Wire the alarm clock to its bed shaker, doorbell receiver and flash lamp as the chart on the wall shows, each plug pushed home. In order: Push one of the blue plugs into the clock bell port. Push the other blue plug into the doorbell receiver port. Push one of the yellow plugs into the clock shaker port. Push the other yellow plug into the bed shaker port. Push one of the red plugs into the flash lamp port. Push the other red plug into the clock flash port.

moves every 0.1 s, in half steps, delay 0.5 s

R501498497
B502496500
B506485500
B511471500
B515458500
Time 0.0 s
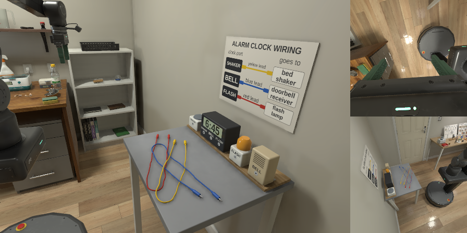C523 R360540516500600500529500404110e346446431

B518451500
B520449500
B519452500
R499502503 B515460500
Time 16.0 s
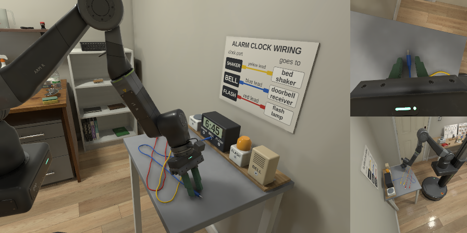C523 R522618376533588467430500429030e457488393

hold
hold
hold
hold
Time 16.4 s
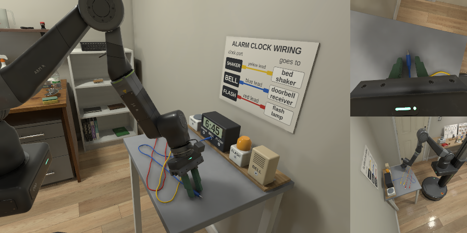C523 R522619376533588467430500429028e457488392

hold
hold
hold
R498498501
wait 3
R498486501
R498472501
R503456501500494500500
R513448502500486500500
R531456506500470500500
R547472510500456500500
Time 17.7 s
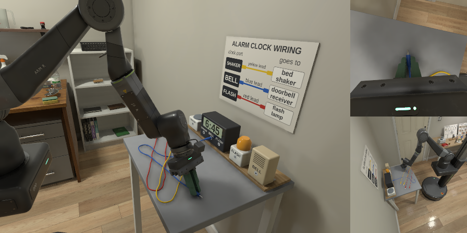C523 R522618376533588467430500429010e456487393

R557486512500448500500
R560496512499444498500
R555498513499446498500
R547498510500452500500
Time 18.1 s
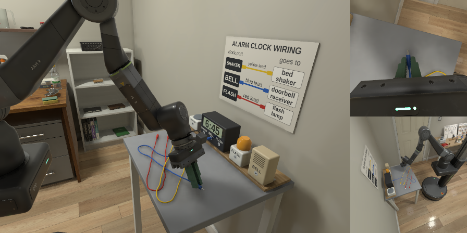C523 R524609377536589470436500423010e452481391

R543498511500454500500
R544498512498454501500
R546498513498452501500
R547500515500450500500
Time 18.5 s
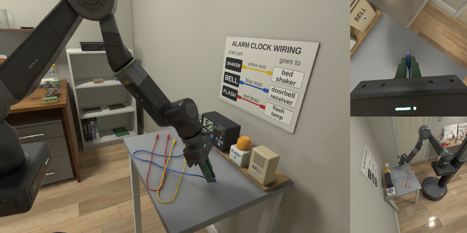C523 R537607379545588486471500404010e454483389

R551500517502450499500
R555504520500454500500
R550508520500468500500
R540512519500482500500
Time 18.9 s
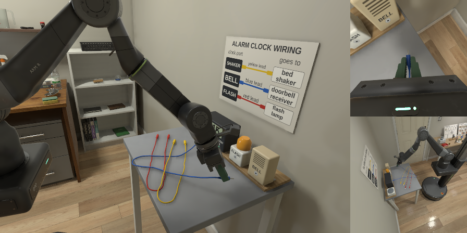C523 R546606381547588501501500400010e456486387

R528508514
R517506509
R507502505
hold
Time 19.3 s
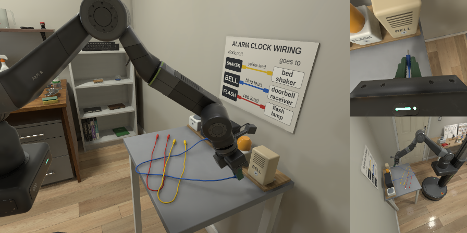C523 R560608385543589519540500408010e464497383

hold
hold
R501496502
R502494503
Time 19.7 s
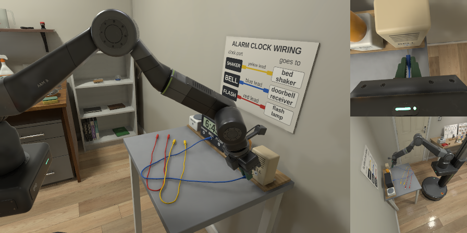C523 R565610388541589521544500410010e467502384

R503496505502498499500
R505496504
R510498506
R514498508
R518498511501500497500
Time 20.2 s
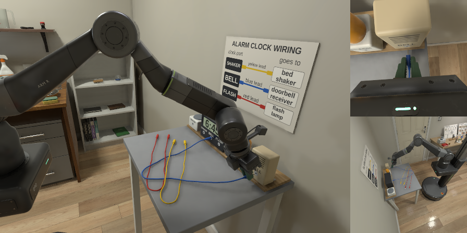C523 R566610388542589521544500410010e467502384

R520496512
R517496509
R514496508
R513496507502502495500
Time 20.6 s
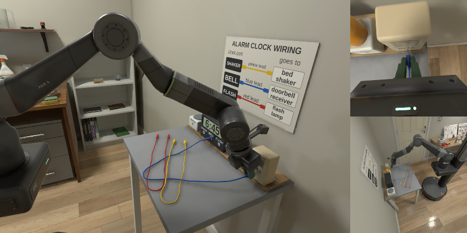C523 R568609389542588522545501411010e467503384

hold
R501496502501500497500
R495496498499500498500
hold
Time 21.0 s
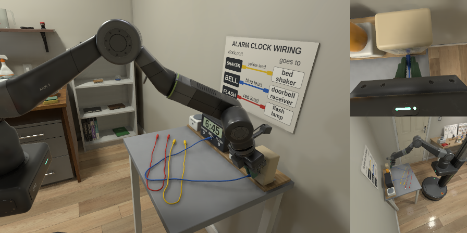C523 R570610390541589522545501411010e468506385

R495496498500500500500
hold
hold
R496496500500500500517
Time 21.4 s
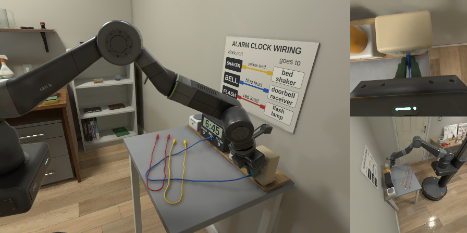C523 R571610391542588522545501411010e468506385

hold
hold
R495496498
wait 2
R495492498
R488482495
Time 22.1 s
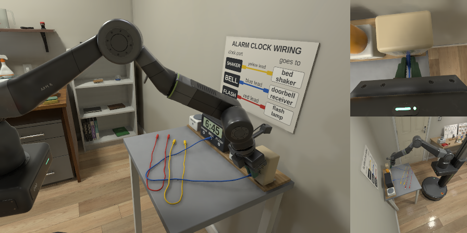C523 R571610391542588521545500411010e468506385

R477470497500498500500
R462458501500492500500
R446460523500482500504
R434474553500470500500
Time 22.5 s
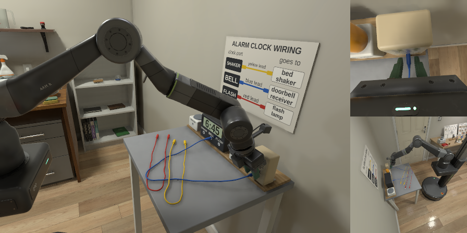C523 R570609390542588521545500411027e468505385

R426490580498460501500
R423500596498452501500
R420508607501448502500
R420510607501448502500
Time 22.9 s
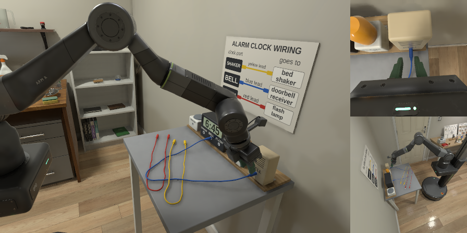C523 R562601391541588524551500414027e463495384

R420510607500446500500
R418508608500446500500
R419510605501448502500
R420510602501448502500
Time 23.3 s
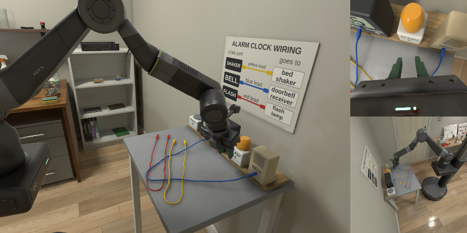C523 R546601412530588536577500436031e457488391

R428514588501454502500
R443518571502464499500
R462520547502476499500
R480518522501488502500
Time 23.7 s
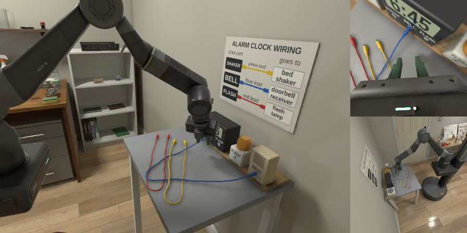C523 R528604436513588545596500472031e453487401

R492512507
hold
hold
hold
